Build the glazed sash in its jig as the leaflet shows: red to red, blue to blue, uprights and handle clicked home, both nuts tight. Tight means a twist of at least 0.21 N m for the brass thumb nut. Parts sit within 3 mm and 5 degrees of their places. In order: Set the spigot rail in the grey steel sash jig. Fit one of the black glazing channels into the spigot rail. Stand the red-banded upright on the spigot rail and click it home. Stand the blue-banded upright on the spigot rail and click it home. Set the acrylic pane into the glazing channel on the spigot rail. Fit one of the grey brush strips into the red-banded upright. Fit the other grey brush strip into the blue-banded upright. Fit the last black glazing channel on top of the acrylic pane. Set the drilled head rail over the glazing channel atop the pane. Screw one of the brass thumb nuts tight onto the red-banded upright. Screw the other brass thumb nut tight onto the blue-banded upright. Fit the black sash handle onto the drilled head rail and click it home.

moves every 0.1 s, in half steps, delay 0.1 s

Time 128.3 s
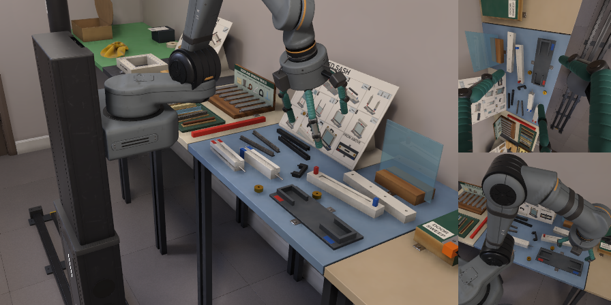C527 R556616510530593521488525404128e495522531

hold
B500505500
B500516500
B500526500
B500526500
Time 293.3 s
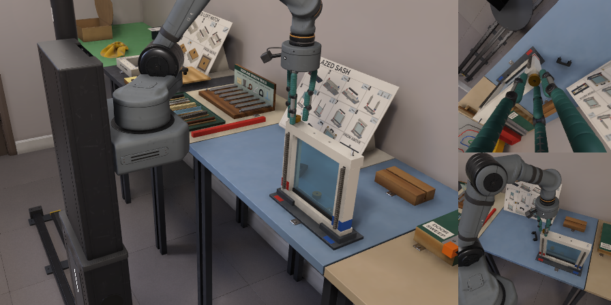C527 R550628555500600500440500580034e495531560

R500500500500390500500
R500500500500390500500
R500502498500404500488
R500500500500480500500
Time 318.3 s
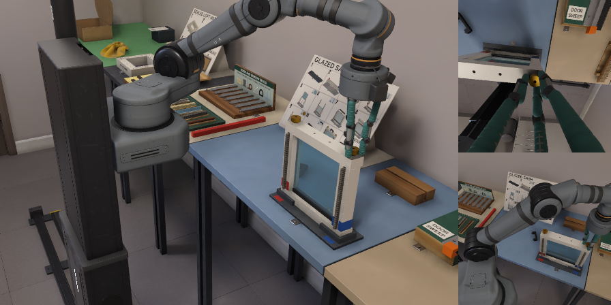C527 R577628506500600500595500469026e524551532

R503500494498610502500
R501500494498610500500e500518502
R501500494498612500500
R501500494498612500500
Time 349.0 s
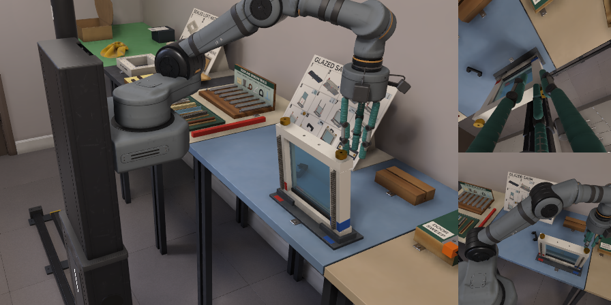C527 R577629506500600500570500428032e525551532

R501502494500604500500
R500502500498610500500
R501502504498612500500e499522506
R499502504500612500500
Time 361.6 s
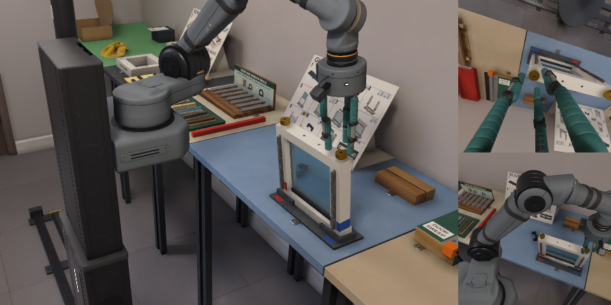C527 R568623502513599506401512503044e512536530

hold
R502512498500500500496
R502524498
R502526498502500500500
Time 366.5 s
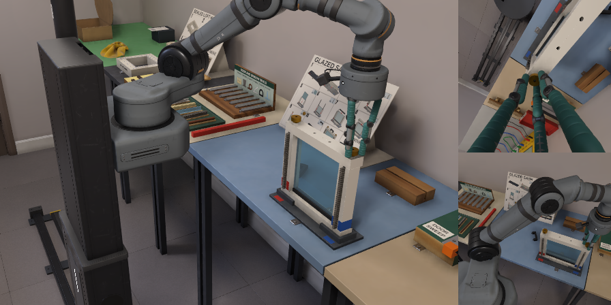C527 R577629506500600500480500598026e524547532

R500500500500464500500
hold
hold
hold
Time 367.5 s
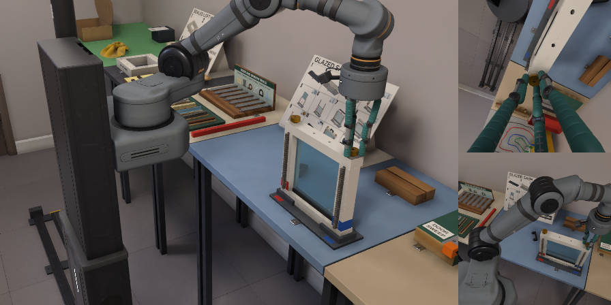C527 R577629506500600500484500599026e524546532

hold
hold
hold
R500488502
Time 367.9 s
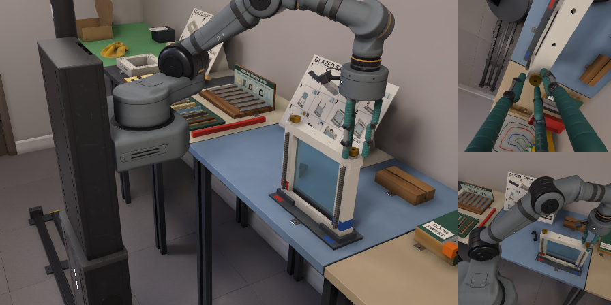C527 R577629505500600500484500599040e524546532

R500466500
R500450500
R500454500
R500468500
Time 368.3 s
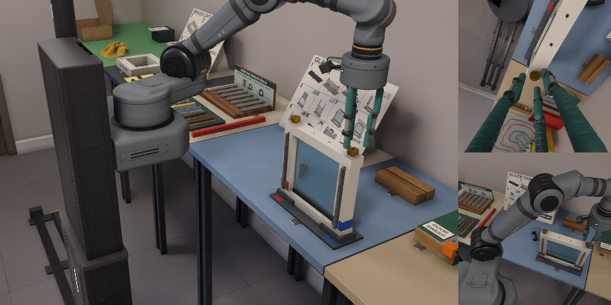C527 R577621505501600500484500599040e523543532

R500486500
hold
R500500500
hold
B500503500
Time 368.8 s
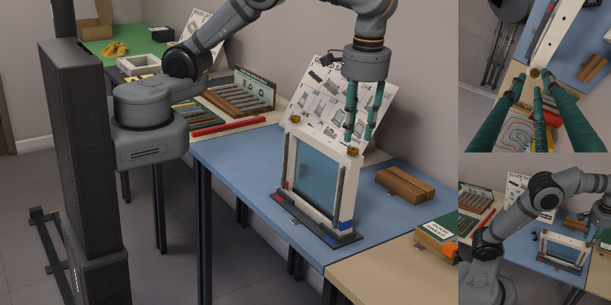C527 R577618506500600500484500599040e523542532

B500512500
B500525500
B500538500
B499549500
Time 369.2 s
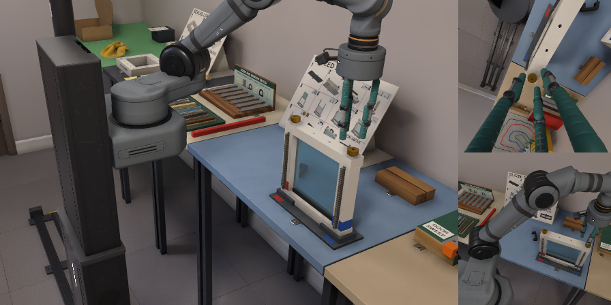C527 R573618511500600501484499599040e521542536

B499557500
B500560500
B500561500
B499558500
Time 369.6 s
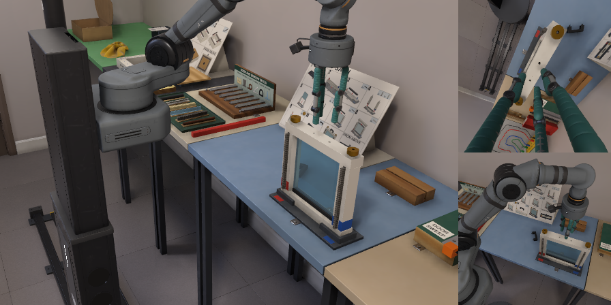C527 R561618533500600500484500599040e509542556

B499552500
B500542500
B500530500
B500516500
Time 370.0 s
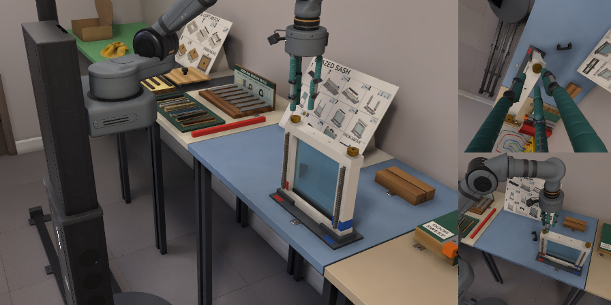C527 R550618552501600500484500599040e498542577

hold
hold
hold
hold
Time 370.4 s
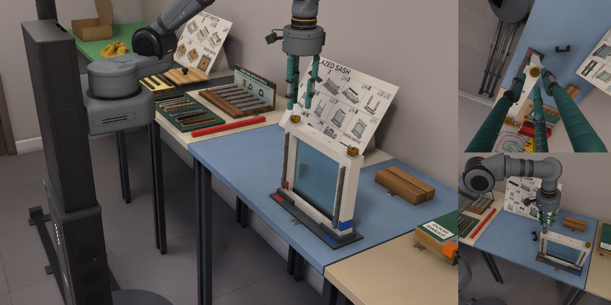C527 R549618553500600500484500599040e496542580

hold
hold
hold
hold
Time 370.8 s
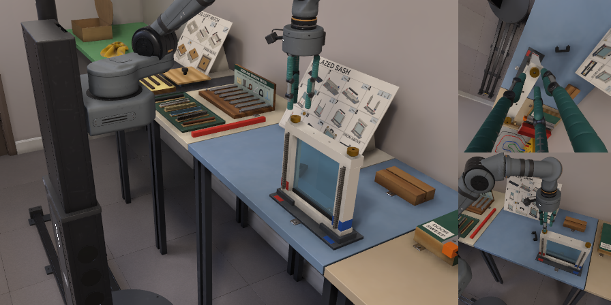C527 R549618554500600500484500599040e496542580

hold
hold
R503492505500518498500
R507486507503538496490
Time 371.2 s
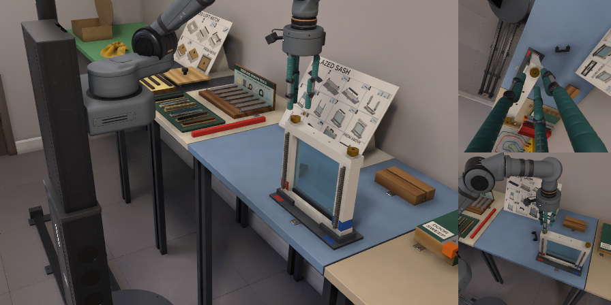C527 R549618554501600500485500599040e496542580

R509488516504552491500
R514496523503560486500
R517506532505564483500
R518514534506566481500
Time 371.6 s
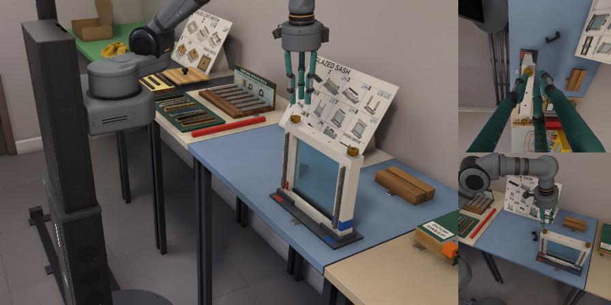C527 R552616558509600501526497597030e493541582

R518520534508568479500
R516524535510566477500
R514528535512566478500e450512531
R512530537514566478500
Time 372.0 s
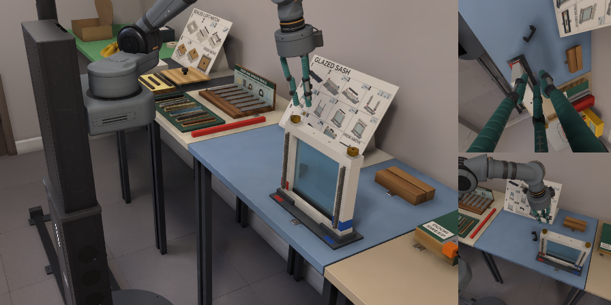C527 R556621566525597500567483572030e485542589

R510534536516564479500
R508538536520564479500
R506540536524564482500
R504542535527564487500
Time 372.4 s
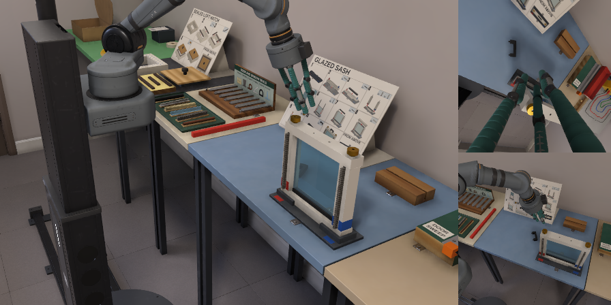C527 R558629574539592497588464529030e476544594

R501546537528564491500
R499550536530562493500
R496552534533562498500
R492552531534562502500e513524504
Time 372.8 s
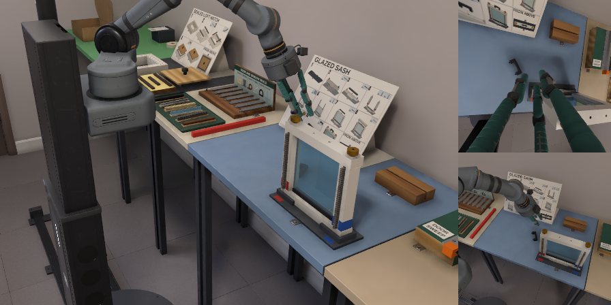C527 R558639581543590498588457478030e474547597

R492554531533562508500e515526507
R491556529530562512500
R491558529530562514500
R491560527528562515500
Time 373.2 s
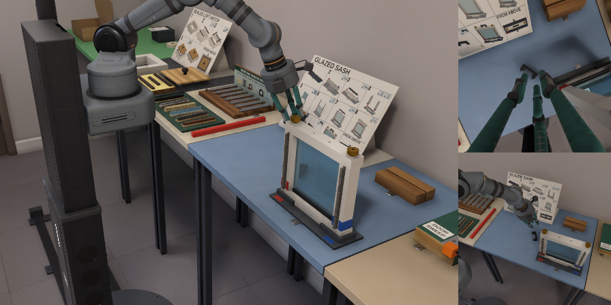C527 R556651588537593501568474432030e478552599

R491562525525562517500
R492564521523562516500
R495564515520560514500
R498560512516556513500
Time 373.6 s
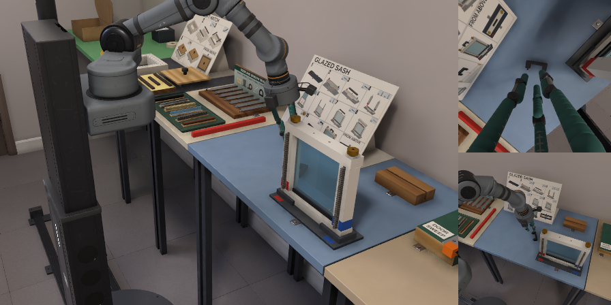C527 R554665593526596504531495405030e486558600

R501548508511542508500
R503534505506528503500
R502518502502514500500
hold
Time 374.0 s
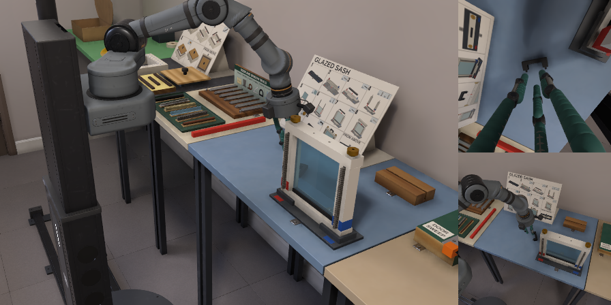C527 R555675594522597504503503400030e492565600

R500500500500500500500
hold
R502502498500500502500
R515514495498500510500
R532528490498500520500
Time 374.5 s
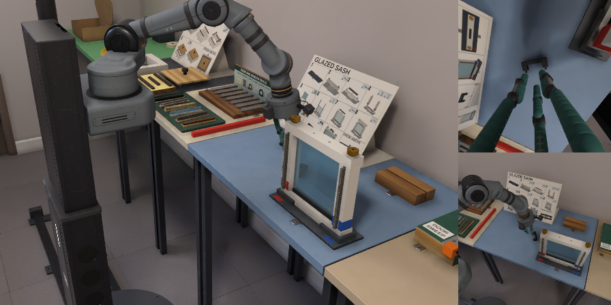C527 R555675594522598503503503400030e493566600

R544538484497500526500
R544540482495500526500
R531536487497500518500
R516532493498500510500
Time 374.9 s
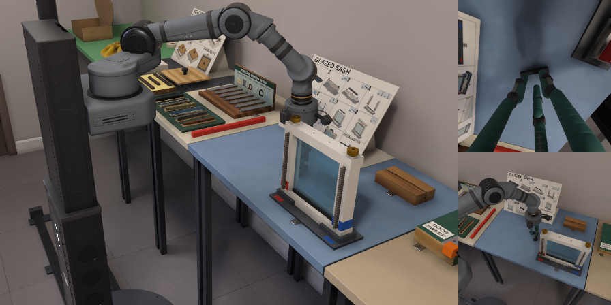C527 R563682591504600501502501400030e510576598

R506528499
R502526500
R500516500
hold
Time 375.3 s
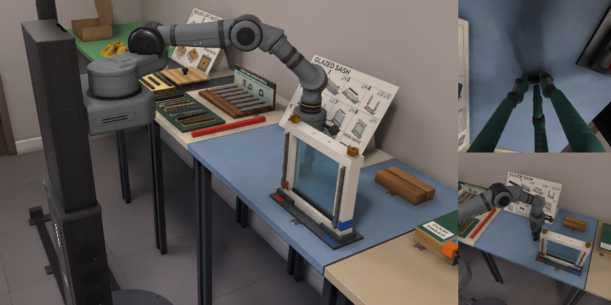C527 R565689590499600500502500400030e516583597

R500500500
R500500502500500500470
hold
R502500500
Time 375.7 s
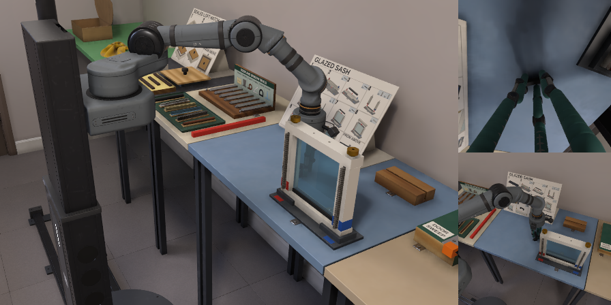C527 R565689590500600500502500400030e516583597

hold
hold
hold
hold
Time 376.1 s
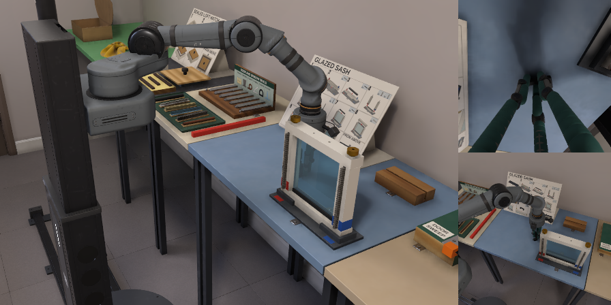C527 R565689590500600500502500400020e516583597

hold
hold
hold
R500468500501496496500
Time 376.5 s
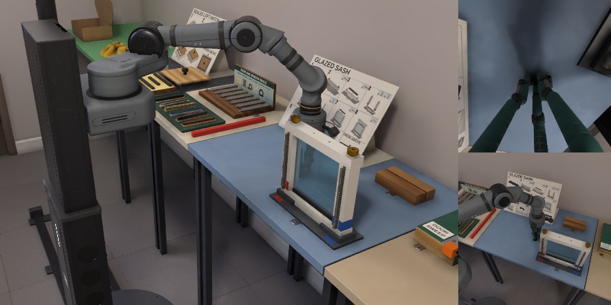C527 R565689590500600500502500400019e516583597

R500436498502492490500e469452502
R501412496503484482500e449432501
R499402492504478478500e438426497
R503398482507472475500e440424483
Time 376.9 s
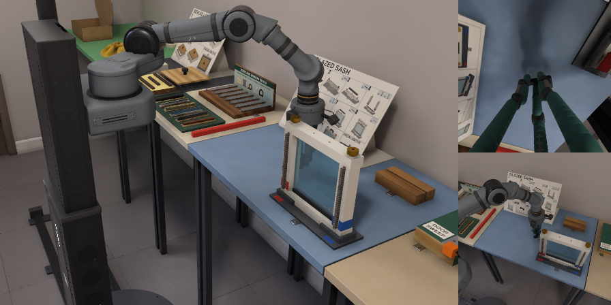C527 R565678590508600501509501400019e509574597

R509402475511468476500e447430470
R513406464513466474500e455446459
R514410456515464472500
R513412450516466468500
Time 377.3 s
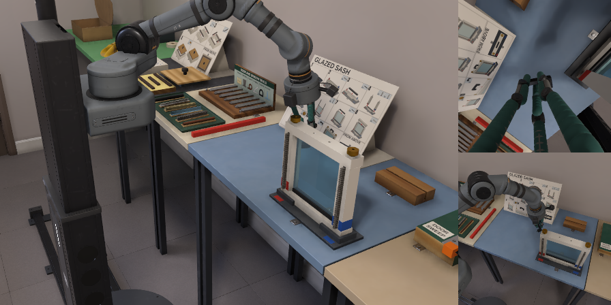C527 R567656585526596512531503405019e497559592

R515418442517470464500
R514424433517474460500
R513428427516476458500
R508434422515482454500
